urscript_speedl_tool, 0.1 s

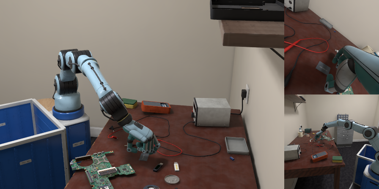R 5 741 1237, 0 100 0, 98 0 -19, 27, tips 19 25 128, 19 87 130, 7 52 88, -12 48 78, -26 46 70. Camera 769, 0 36 93, 100 0 0

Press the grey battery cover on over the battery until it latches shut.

speedl(in_tool([0.003, 0.004, 0.051, 0.00, 0.00, 0.00]), a=5)
rq_move(194)
set_thumb([0.000, 0.000, 0.000])
set_index([0.000, 0.000, 0.000])
set_middle([0.000, 0.000, 0.000])
set_ring([0.000, 0.000, 0.000])
set_little([0.000, 0.000, 0.000])
